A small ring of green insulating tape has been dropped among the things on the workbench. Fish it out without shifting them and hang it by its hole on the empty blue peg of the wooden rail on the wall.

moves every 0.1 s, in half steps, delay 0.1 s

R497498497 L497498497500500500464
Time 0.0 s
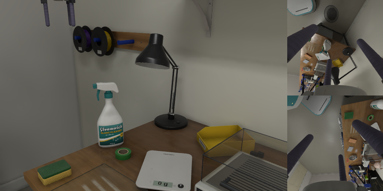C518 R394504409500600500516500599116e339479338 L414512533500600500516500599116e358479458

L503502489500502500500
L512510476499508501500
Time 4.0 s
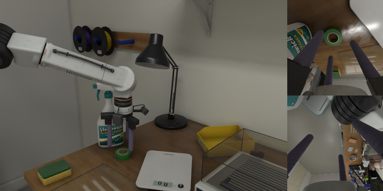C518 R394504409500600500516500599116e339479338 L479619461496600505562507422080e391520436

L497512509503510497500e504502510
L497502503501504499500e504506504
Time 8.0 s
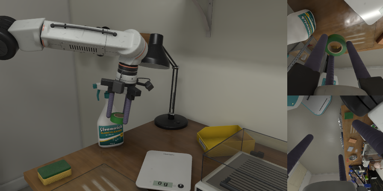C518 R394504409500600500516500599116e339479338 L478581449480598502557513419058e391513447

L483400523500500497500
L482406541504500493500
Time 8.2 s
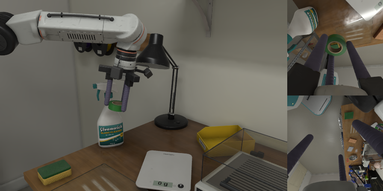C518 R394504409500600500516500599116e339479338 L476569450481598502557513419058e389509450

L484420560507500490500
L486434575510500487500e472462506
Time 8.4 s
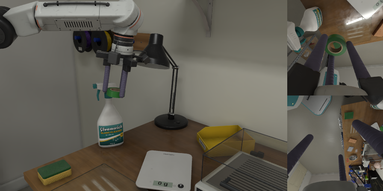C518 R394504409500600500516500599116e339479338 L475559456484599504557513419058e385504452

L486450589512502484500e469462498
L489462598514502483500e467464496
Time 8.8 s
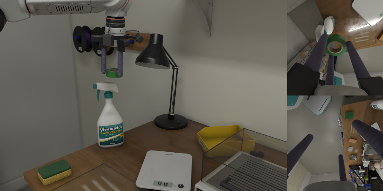C518 R394504409500600500516500599116e339479338 L473549479498599514558513420058e377495451

L489488606521500478500e469476486
L488490605521500478500e471478484
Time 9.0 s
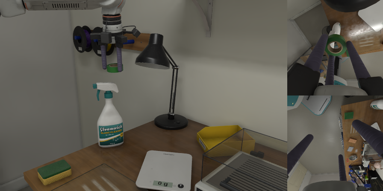C518 R394504409500600500516500599116e339479338 L472548488504598519559513420058e373491450

L487492606522502477500e473482479
L487494606522502474500e473484479
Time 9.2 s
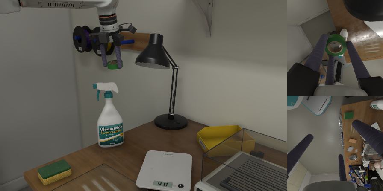C518 R394504410500600500516500599116e339479338 L471548500512596526560514421058e370489448

L485496602523502473500
L484496601526502473500
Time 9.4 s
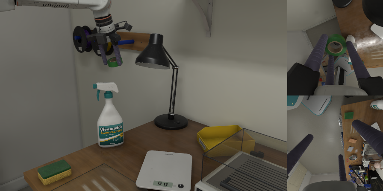C518 R394504409500600500516500599116e339479338 L469547515524590535561515422058e366486446

L482496597526500473500
L481496592525500471500e486496486
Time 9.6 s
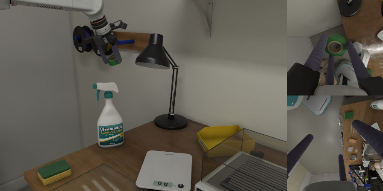C518 R394504410500600500516500599116e339479338 L468547524530586542562516423058e364485445

L479494591525502471500e489496492
L478494590525502474500e490492504
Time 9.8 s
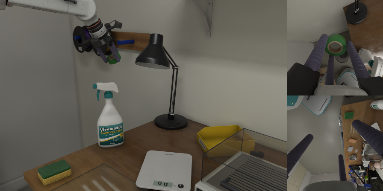C518 R394504409500600500516500599116e339479338 L466547534539578549563516424058e362484444

L478494587525500474500e485482524
L478496584523500473500e481478543
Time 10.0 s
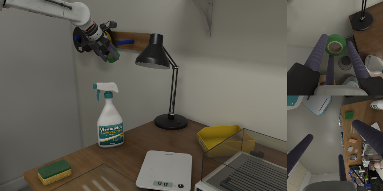C518 R394504409500600500516500599116e339479338 L463547544546569555564517425058e359482447

L476496583523500473500e484482548
L476494583523500473500e494488547
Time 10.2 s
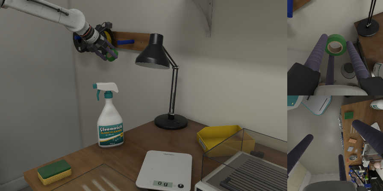C518 R394504409500600500516500599116e339479338 L461547554553559561566517427058e357479453

L475492581525500471500e507498542
L473492583525500471500e523510533
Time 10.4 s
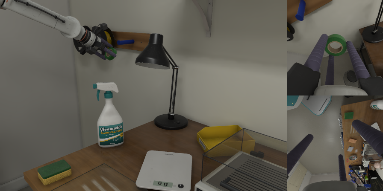C518 R394504410500600500516500599116e339479338 L459546563559548565567516428058e357478458

L472492581523500473500e543524522
L472492578523500473500e564540509
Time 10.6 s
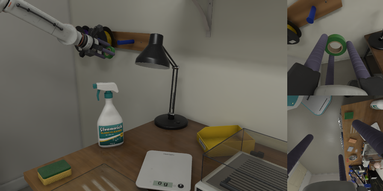C518 R394504409500600500516500599116e339479338 L455546575564532570569515430058e360480461

L470492574525500474500e579554504
L469490570524500475500e586566502
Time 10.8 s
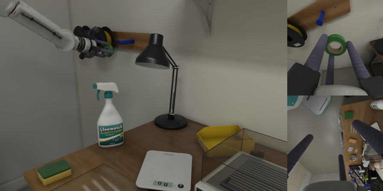C518 R394504410500600500516500599116e339479338 L453545582566523572570514430058e368485462

L471488559519500477500e584572503
L477490547517500480500e571570504
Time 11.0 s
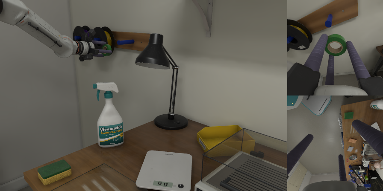C518 R395504410500600500516500599116e339479338 L450545589568511573571514431058e376492462

L481492534514500486500e557560507
L485492524511500488500e543546508
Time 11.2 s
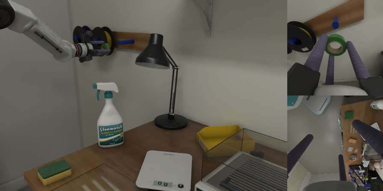C518 R394504409500600500516500599116e339479338 L448544594568503573572513432058e382498463

L490492513e524528504
L494496503e510514501
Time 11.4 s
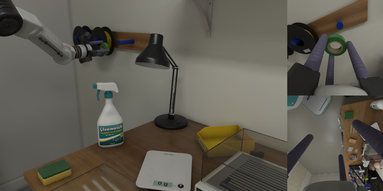C518 R394504410500600500516500599116e339479338 L446544597569498573572513432058e385501464

Le503506500
hold
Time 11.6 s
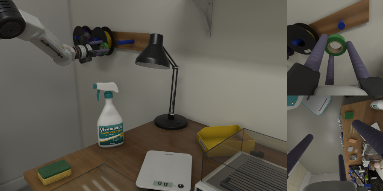C518 R394504409500600500516500599116e339479338 L446544597568498573572513432058e385502464

L499494499
L510488498e511512494
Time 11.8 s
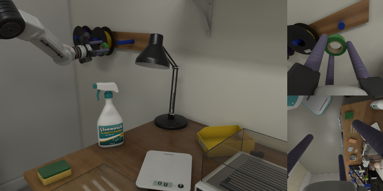C518 R394504409500600500516500599116e339479338 L446544597568498573573513432058e385501464

L523482500e521526487
L537476499e526538481
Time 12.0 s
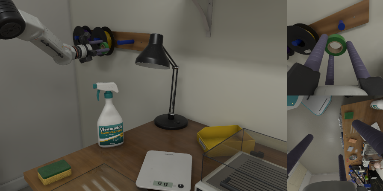C518 R394504410500600500516500599116e339479338 L448542597569498573572513432058e387504462

L545470502e522534488
L544474509e514520505
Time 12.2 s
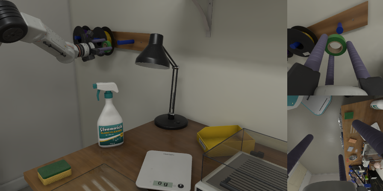C518 R394504409500600500516500599116e339479338 L453540597569498573572513432058e389507461

L536482515e509512517
L529490519e508512524
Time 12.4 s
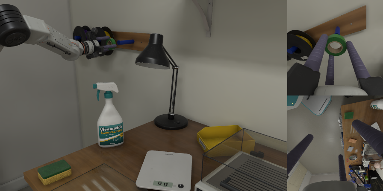C518 R394504409500600500516500599116e339479338 L459538599568498573573513432058e390508463

L524494521e509512525
L522496521e509512525
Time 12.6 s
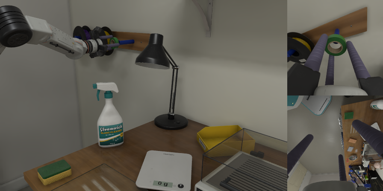C518 R394504410500600500516500599116e339479338 L461537601568498573573513432058e390509466

L522496518e509514525
L520496519e508514527
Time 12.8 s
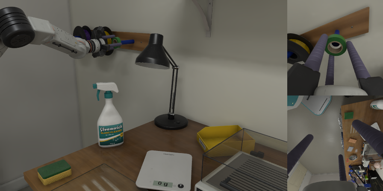C518 R394504410500600500516500599116e339479338 L464537604568498573573513432058e391510468

L522496521e506514525
L520498522e509518528
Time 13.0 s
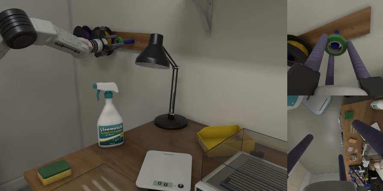C518 R394504409500600500516500599116e339479338 L467537606568498573573513432058e392511471

L522502521e509520528
L520504519e508520527
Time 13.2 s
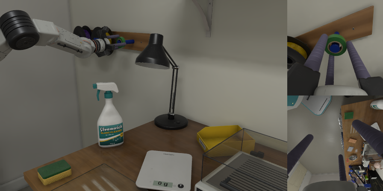C518 R394504410500600500516500599116e339479338 L470537609568498573573513432058e392513474

L517502514e508520524
L512500511e506514517
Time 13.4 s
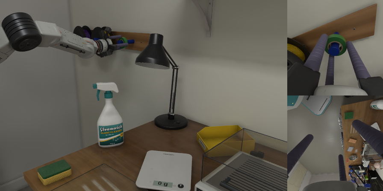C518 R394504410500600500516500599116e339479338 L472539611568498573573513432058e393515477

L507498507e505512513
Le503508508
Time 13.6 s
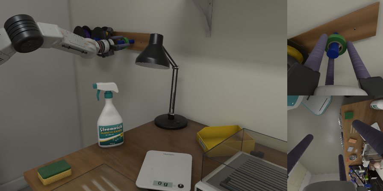C518 R394504410500600500516500599116e339479338 L474539613568498573573513432058e393516478

hold
hold
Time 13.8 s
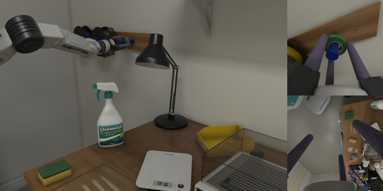C518 R394504409500600500516500599116e339479338 L474539613568498573573513432058e393516478

hold
L497496500500498500540
L497496500500498500540
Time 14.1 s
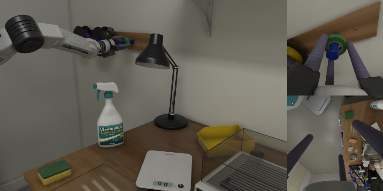C518 R394504409500600500516500599116e339479338 L474539613568498573573513433058e393516478

L497496497500500500540
L497496497500500500540
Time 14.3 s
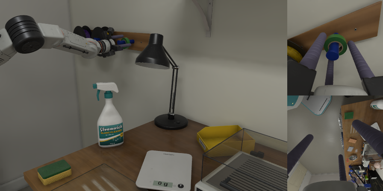C518 R394504409500600500516500599116e339479338 L474539613568498573573513433094e393516478

L497496497501500499522
hold
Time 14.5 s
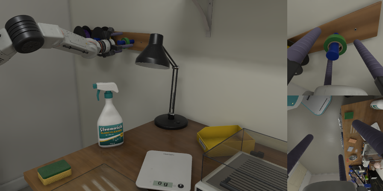C518 R394504409500600500516500599116e339479338 L474539613568498573573513433116e394516478

L497498497500500500500
hold
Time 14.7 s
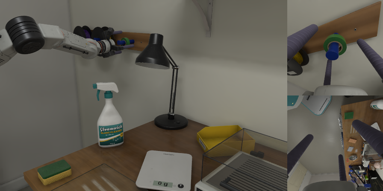C518 R394504409500600500516500599116e339479338 L474539613568498573573513433116e394516478

L494496497
L486496489
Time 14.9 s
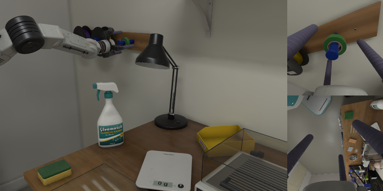C518 R394504409500600500516500599116e339479338 L474539613568498573573513433116e394516478

L474496478
L462494464
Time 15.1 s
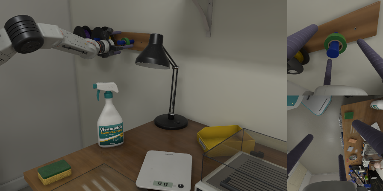C518 R394504410500600500516500599116e339479338 L471539611568498573573513433116e393515475

L452494454
L445496447e489478448
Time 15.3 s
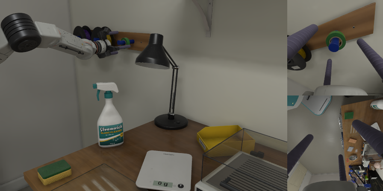C518 R394504409500600500516500599116e339479338 L466539606568498573573513433116e393513469

L439496445e485476447
L442498447e486482448
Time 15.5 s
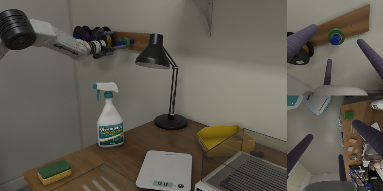C518 R394504409500600500516500599116e339479338 L460539600568498573573513433116e391510463

L450496454
L462498464
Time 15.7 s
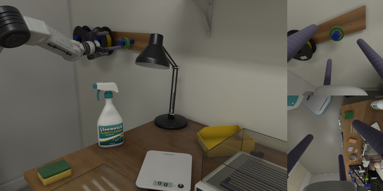C518 R394504409500600500516500599116e339479338 L455539595568498573573513433116e389508458

L474498475
L484496488
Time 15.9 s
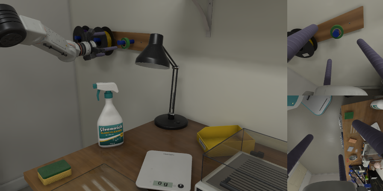C518 R394504409500600500516500599116e339479338 L452539592568498573573513433116e388507455

hold
hold
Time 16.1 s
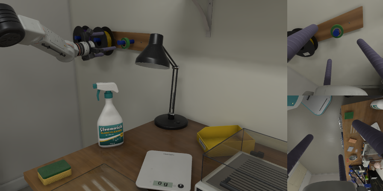C518 R394504409500600500516500599116e339479338 L451539592568498573573513433116e388507454

hold
hold
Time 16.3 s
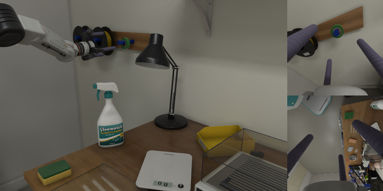C518 R394504410500600500516500599116e339479338 L451539592568498573573513433116e388507454

hold
hold
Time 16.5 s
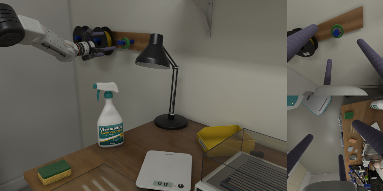C518 R394504409500600500516500599116e339479338 L451539592568498573573513433116e388507454

hold
hold
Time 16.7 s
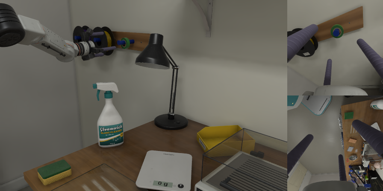C518 R394504409500600500516500599116e339479338 L451539592568498573573513433116e388507454

hold
hold
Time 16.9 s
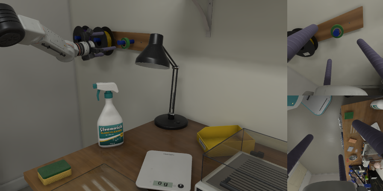C518 R394504409500600500516500599116e339479338 L451539592568498573573513433116e388507454

done
